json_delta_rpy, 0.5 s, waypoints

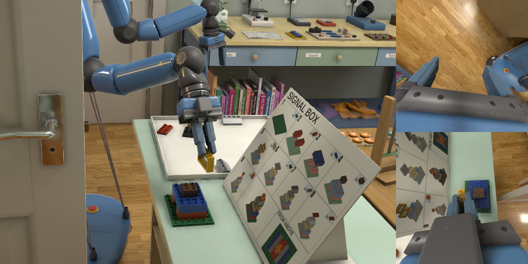R 500 -531 141, 25 -61 -75, -93 -37 0, 14. L 522 342 80, 14 0 -99, -68 -73 -10, 94. Base. Camera 470 -1627 673, 0 91 -41, 100 3 7

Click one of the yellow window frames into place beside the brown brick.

{"right": {"position": {"x": -5.9, "y": -40.5, "z": -18.6}, "rotation": {"roll": -0.2, "pitch": 0.3, "yaw": -7.8}, "grip": 0.00}, "left": {"position": {"x": -0.3, "y": -0.2, "z": 0.3}}, "base": {"forward": 0.0, "left": 0.3, "turn_left": 0.0}}
